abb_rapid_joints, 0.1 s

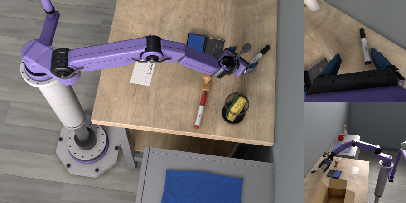R joints 24 -33 71 58 74 35 76, 720 168 902, 44 63 -64, 82 -57 0, 91. Camera 526 -627 2242, -8 39 -92, 99 14 -3
MoveAbsJ [23.5,-33.1,71.2,57.9,74.3,34.8,76.3], vmax, fine, tool0;
g_MoveTo 91.1;

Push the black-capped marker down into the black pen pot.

MoveAbsJ [21.7,-29.8,72.1,55.4,71.2,35.6,79.4], vmax, fine, tool0;
